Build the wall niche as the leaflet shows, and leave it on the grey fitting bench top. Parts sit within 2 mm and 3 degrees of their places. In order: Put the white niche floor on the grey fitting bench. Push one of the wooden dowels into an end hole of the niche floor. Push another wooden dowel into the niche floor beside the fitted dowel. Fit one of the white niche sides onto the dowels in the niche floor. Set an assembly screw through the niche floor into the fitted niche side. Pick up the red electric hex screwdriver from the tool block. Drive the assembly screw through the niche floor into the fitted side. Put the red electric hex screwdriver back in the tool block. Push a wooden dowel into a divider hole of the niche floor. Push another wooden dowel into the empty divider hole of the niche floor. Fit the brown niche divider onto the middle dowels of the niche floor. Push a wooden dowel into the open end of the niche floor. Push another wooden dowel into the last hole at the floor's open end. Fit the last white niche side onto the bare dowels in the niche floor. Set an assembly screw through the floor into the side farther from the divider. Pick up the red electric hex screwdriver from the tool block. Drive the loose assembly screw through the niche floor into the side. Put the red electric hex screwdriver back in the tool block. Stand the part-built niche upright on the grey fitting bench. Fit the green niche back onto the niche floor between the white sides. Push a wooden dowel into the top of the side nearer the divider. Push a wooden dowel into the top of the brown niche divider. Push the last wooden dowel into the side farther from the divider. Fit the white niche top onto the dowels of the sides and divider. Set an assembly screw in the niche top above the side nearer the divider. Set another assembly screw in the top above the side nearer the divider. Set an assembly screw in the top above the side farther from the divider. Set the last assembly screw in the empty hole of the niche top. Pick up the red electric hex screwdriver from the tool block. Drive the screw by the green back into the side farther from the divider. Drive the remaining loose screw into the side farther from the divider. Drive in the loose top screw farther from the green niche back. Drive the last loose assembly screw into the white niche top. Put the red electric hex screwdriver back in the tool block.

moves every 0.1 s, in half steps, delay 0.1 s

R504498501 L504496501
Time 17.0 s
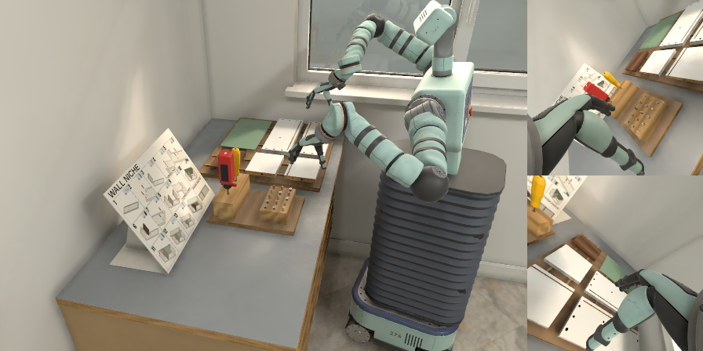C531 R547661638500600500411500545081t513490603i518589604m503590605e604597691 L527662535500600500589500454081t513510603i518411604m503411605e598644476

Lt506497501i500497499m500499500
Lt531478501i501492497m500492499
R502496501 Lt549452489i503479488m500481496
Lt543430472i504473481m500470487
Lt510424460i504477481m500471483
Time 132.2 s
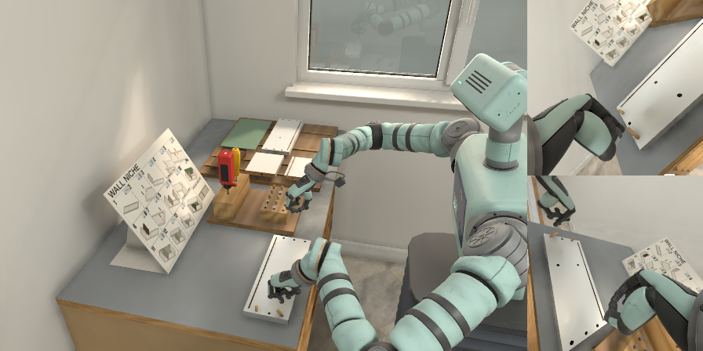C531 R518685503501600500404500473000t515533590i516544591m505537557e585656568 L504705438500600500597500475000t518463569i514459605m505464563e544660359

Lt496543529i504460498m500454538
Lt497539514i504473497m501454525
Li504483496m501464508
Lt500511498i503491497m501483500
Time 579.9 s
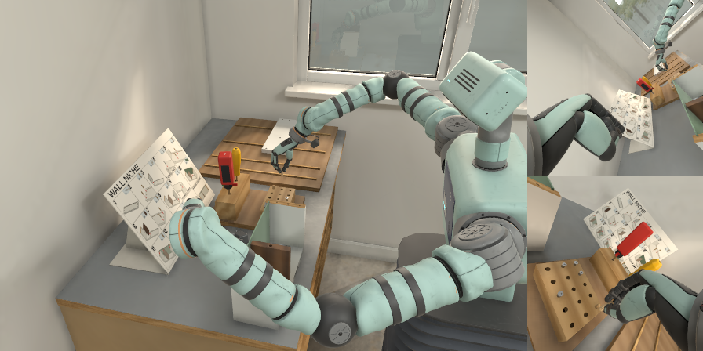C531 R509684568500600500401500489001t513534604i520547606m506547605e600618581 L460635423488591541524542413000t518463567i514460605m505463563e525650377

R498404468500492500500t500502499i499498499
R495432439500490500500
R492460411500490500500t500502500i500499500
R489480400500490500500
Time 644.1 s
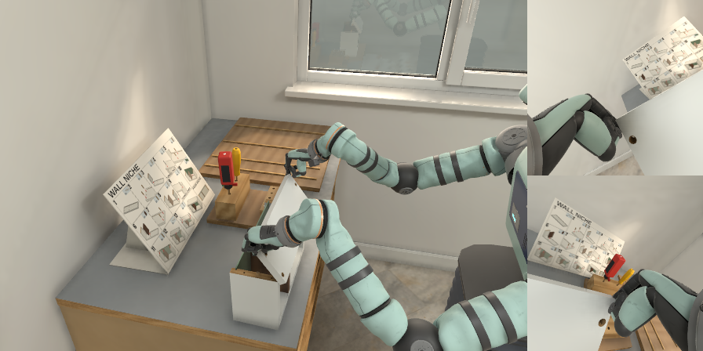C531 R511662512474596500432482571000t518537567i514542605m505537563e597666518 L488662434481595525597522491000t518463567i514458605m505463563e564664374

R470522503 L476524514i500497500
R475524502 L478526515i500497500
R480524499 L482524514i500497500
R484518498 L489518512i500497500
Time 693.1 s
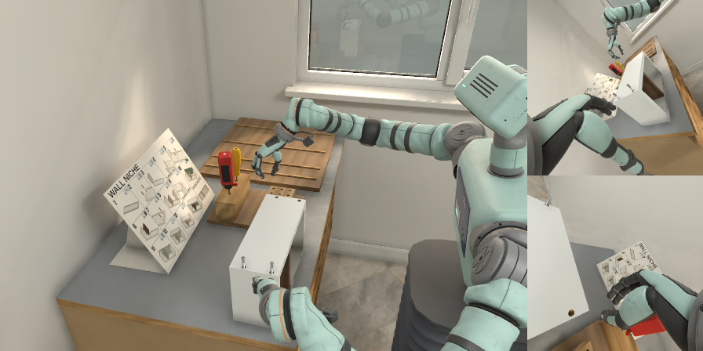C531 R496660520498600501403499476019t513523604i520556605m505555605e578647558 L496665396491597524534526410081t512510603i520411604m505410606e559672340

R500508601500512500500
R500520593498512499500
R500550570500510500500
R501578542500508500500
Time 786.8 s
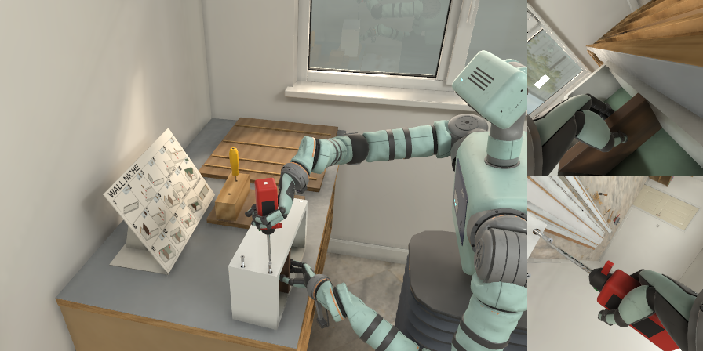C531 R488635432408535482522508403012t515522606i518551600m504541590e557642520 L503705461405517527472500404011t511472604i519448605m504448605e594708384

R504484501
hold
R502494501
hold
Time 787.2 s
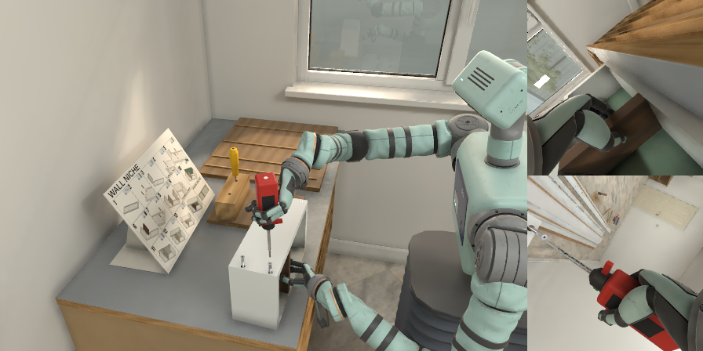C531 R488633432408535482522508403012t515522606i518551600m504541590e557640520 L503705461405517527472500404011t511472604i519448605m504448605e594708384

hold
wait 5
R502504499
R503510497
R503512495498500499500
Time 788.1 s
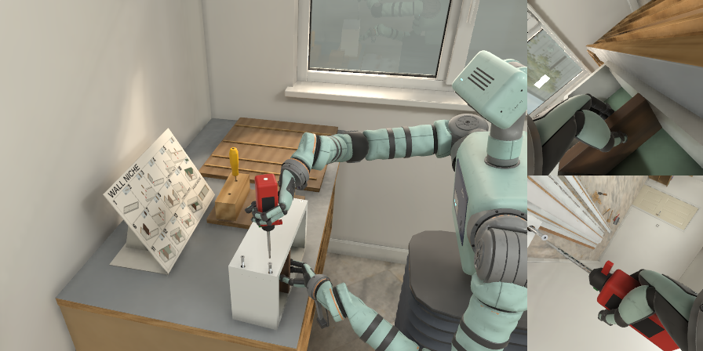C531 R488634432408535482522508403012t515522606i518551600m504541590e557640520 L503705461405517527472500404011t511472604i519448605m504448605e594708384

R503510497
R502504499
hold
R502496501
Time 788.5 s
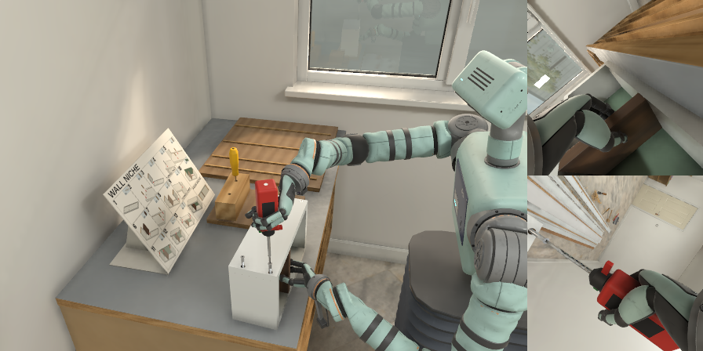C531 R488636431408535482522507403012t515522606i518551600m504541590e557643520 L503705461405517527472500404011t511472604i519448605m504448605e594708384

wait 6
R501498502
R503500503
R504500501
hold
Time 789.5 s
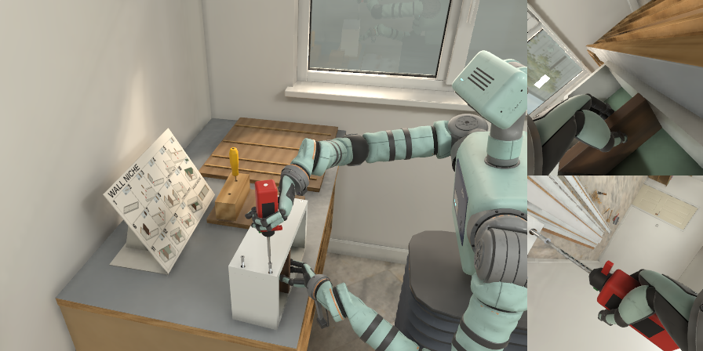C531 R488637431408535482522507403012t515522606i518551600m504541590e557643520 L503705461405517527472500404011t511472604i519448605m504448605e594708384

R502500501
hold
R502500501
R502502501
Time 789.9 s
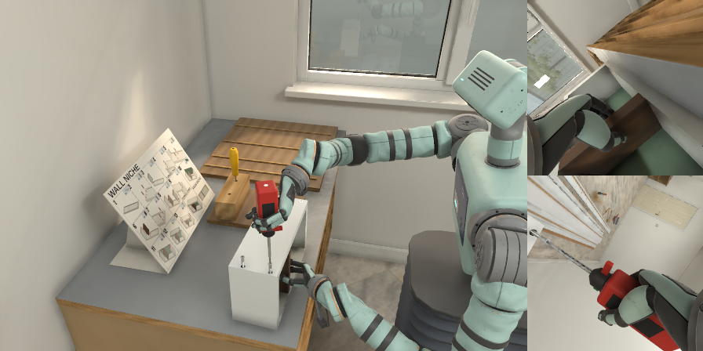C531 R488637431408535482522507403012t515522606i518551600m504541590e557643520 L503704461405517527472500404011t511472604i519448605m504448605e594708384

hold
R499504502
R499504502
R502502501
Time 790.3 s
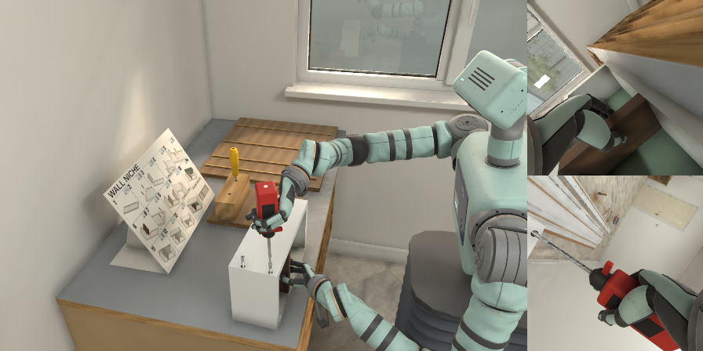C531 R488637431408535482522507403012t515522606i518551600m504541590e557643520 L503705461405517527472500404011t511472604i519448605m504448605e594708384

hold
R500504500
hold
R499506502
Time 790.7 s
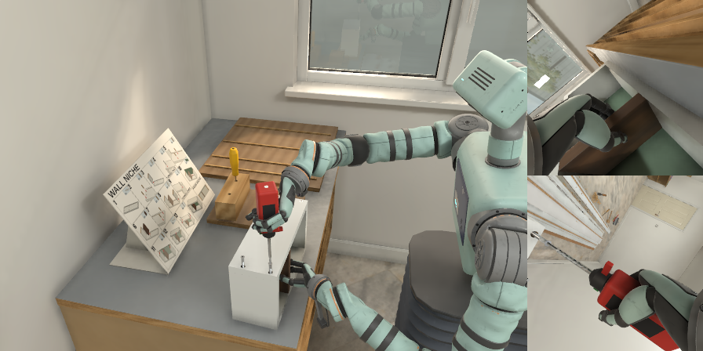C531 R488638431408535481522507403012t514522606i518551600m504541590e557643520 L504704461405517527472500404011t511472604i519448605m504448605e594708384

R499506502
hold
R498508501
hold
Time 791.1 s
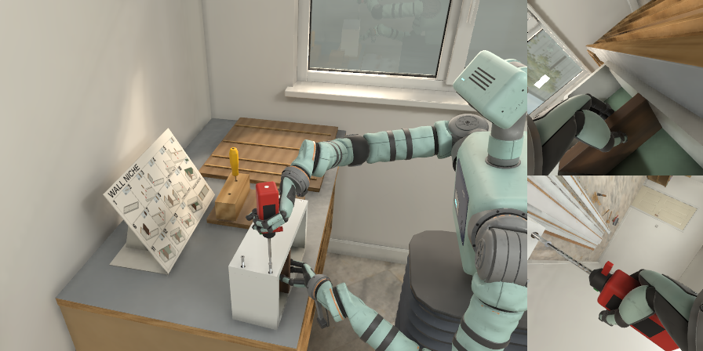C531 R488638431408536481523507403011t514522605i518551600m504541590e557643520 L504704461405517527472500404011t511472604i519448605m504448605e594708384

hold
hold
R498508501
hold
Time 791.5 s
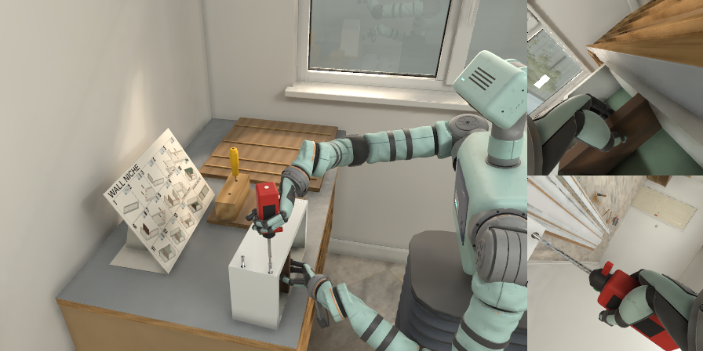C531 R488638431409536481523507403011t514522605i518551600m504541590e557643520 L504704461405517527472500404011t511472604i519448605m504448605e594708384

hold
hold
R499508502
hold
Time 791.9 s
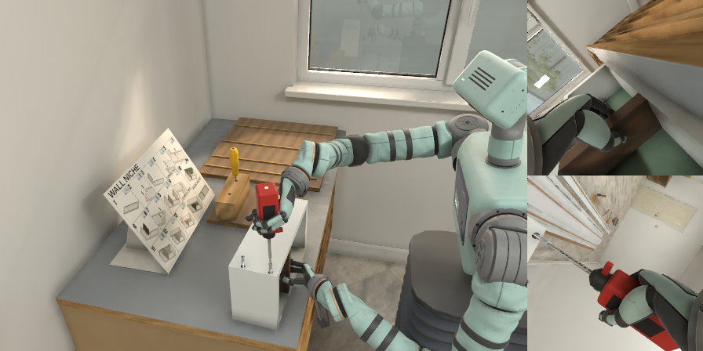C531 R488638431409536481523507403011t514522605i518551600m504541590e557644520 L504704461405517527472500404011t511472604i519448605m504448605e594708384

Lt509458472i497524488m500522487
hold
hold
hold
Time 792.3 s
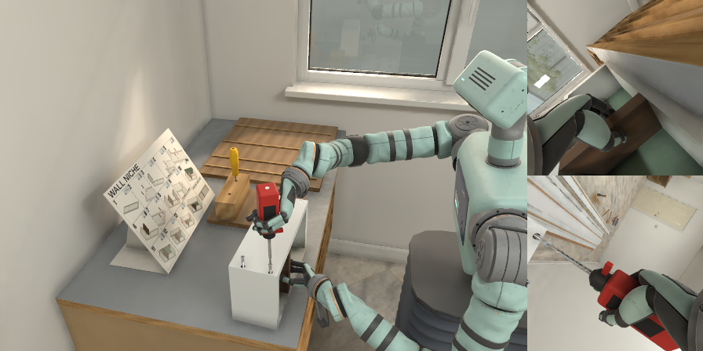C531 R489639431409535481523506403011t514522605i518551600m504541590e557644520 L504704461405517527473500404011t512472604i520449605m505448605e594708384

hold
R496506499
hold
R498508501 Li496525488m498521488
